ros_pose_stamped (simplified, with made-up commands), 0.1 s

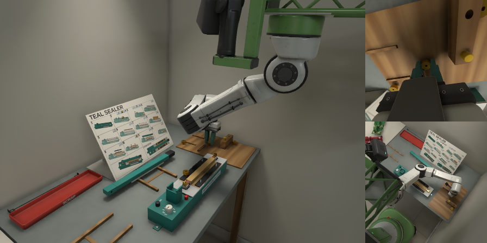R 698 -315 34, 0 0 -100, -100 0 0, 23. Base. Camera 208 762 617, 49 -79 -37, -84 -54 3
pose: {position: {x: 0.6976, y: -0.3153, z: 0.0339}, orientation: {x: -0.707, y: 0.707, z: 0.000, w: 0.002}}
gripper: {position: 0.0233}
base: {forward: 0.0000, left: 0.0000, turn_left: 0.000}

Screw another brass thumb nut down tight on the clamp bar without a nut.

pose: {position: {x: 0.6978, y: -0.3154, z: 0.0405}, orientation: {x: -0.707, y: 0.707, z: 0.000, w: 0.002}}
gripper: {position: 0.0000}
base: {forward: -0.0001, left: 0.0000, turn_left: 0.000}
